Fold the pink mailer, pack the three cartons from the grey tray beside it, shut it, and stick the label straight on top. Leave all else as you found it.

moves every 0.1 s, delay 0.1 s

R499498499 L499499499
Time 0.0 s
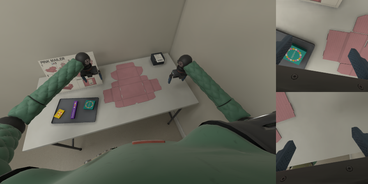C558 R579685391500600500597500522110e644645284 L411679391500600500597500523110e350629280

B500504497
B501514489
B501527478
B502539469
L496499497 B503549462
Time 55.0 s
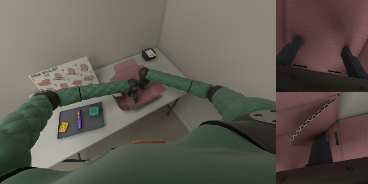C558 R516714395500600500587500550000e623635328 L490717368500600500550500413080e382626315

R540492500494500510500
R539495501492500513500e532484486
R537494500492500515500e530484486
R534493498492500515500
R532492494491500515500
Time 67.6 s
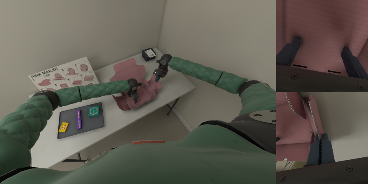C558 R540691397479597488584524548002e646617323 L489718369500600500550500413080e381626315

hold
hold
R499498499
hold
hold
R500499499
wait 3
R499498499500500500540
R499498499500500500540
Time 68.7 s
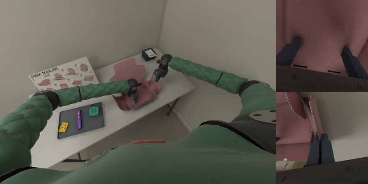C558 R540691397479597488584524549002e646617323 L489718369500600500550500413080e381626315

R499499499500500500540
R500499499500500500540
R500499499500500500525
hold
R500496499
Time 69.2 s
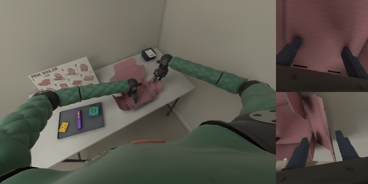C558 R540691397479597488584524549052e646617323 L489718369500600500550500413080e381626315

R504481502
R510468506499501502500
R519475511496501508500
R525492515492500513500 L499505497
R524502514490499516500 L498490497
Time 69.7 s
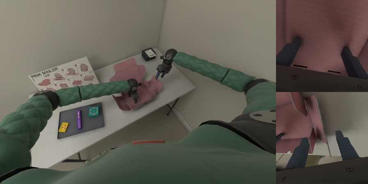C558 R547683401469593482581536546052e651612321 L490717369500600500550500413080e381626315

R517507510490500517500 L496471496
R510517505491500517500 L493455496
R505528501491500516500 L490452494
R496538495492500515500 L483458490e480480501
R490540493493500512500 L475465487
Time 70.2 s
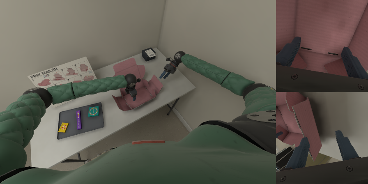C558 R552694404443576467566565538052e648620316 L485699365500600500550500413080e372619314

R491528494496500507500 L467476485
R496509497 L465489482
L475495487
L491498494
hold
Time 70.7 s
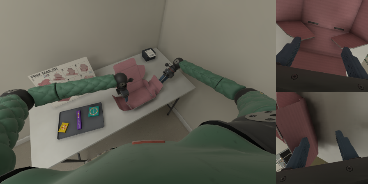C558 R550702402439571465561571535052e645626316 L473692360500600500550500413080e360614308

hold
hold
hold
R498497499 L498499498
R498497499 L497499498
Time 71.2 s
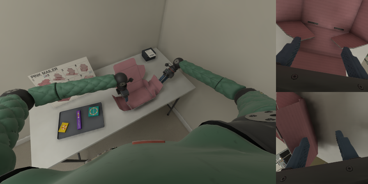C558 R550702402439571465561571535052e644626316 L472692359500600500550500413080e360614308

hold
R499499498
hold
hold
L496503501497501497523
L494506502494502496500
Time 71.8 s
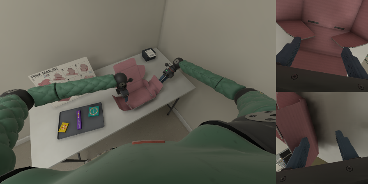C558 R550702402439571465561571535052e644626316 L472693359500600499550499413080e359614307

R499498499 L494507502495502497500
L497506500
L499506498
L500505498
L500505499
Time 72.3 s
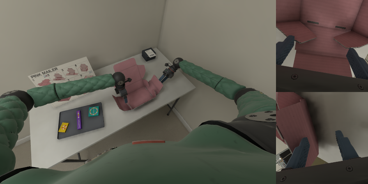C558 R550702402439571465561571535052e644626316 L471696360504600493548492412103e359615306

L500506498
L503506495
L506506493498500499500
L507506492
L507507492499500499500e507504504
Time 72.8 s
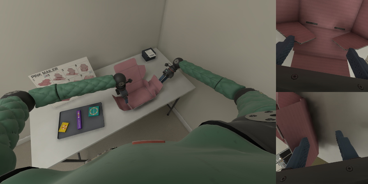C558 R550702403439571465561571535052e644626317 L472697360503600495548494413102e360616307

L505509494503501501500
L502510497506501503500
L500509497504501502500
hold
hold
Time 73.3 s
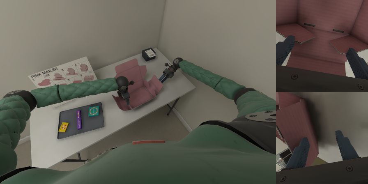C558 R550702403439571465561571535052e644626317 L474698359499600502548502412102e361616308

hold
R490498492
R480497486
R474497483
R474496483e493505502
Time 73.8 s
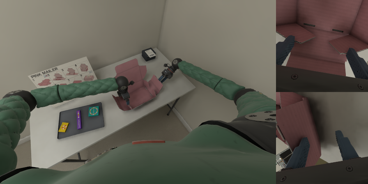C558 R545701400439571465561570535052e643627316 L474698358500600502548501412102e361616308

R475496484e494504503
R476496484
R476496485
R477495486
R479495487
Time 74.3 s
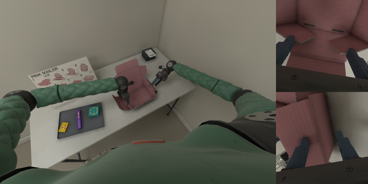C558 R532700392439571465561571535052e642629316 L474698359500600501548501412102e361616308

R481496488
R482497489
R484498490
R490499493
hold
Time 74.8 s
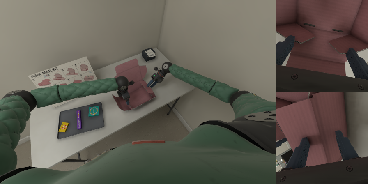C558 R523699387439571465561571535052e640631315 L474698359500600502548501412102e361616308

hold
R499498499
L500507499500500500476
L502508500
L504509501499500500500
L504508500
